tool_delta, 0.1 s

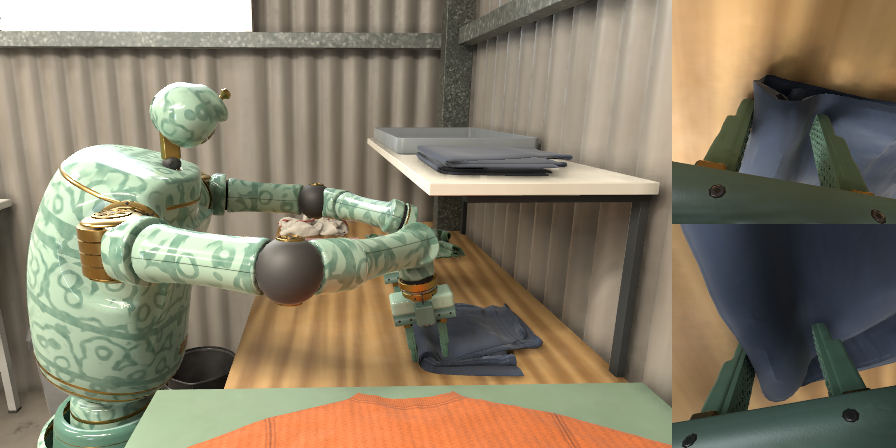R 176 451 863, 19 98 3, 98 -19 -3, 46. L 178 451 1068, 18 98 -8, 98 -18 -2, 46. Base. Camera 1229, 0 23 97, 100 0 0

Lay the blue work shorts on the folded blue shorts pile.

R500504502499500500492 L500504502500500500492 B500500500
